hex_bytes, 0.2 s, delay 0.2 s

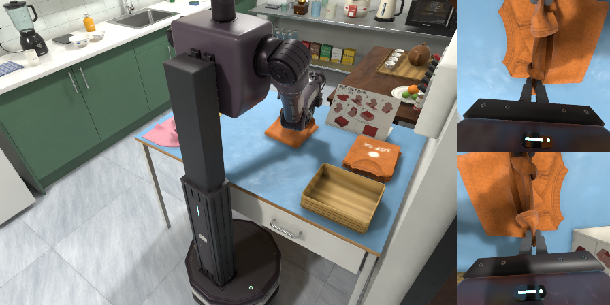R 349 850 1282, -2 100 -3, 65 4 76, 8. L 244 850 1370, -3 100 -3, -65 -5 -75, 8. Base. Camera 1739, -4 63 77, 100 6 0

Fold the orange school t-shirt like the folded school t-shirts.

8048A68CA8927F4803F0780A7548D57757ED7FEEFD800800800
